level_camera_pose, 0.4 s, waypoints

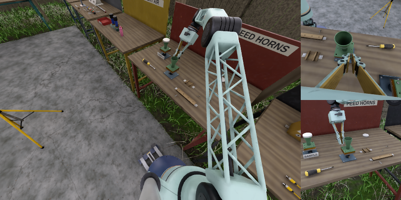R 235 581 845, -44 83 -34, -61 0 80, 8. Camera 710, 0 84 55, 100 0 0
R559645461456583466439500580008

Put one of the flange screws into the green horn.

R559648461457583466439500579000
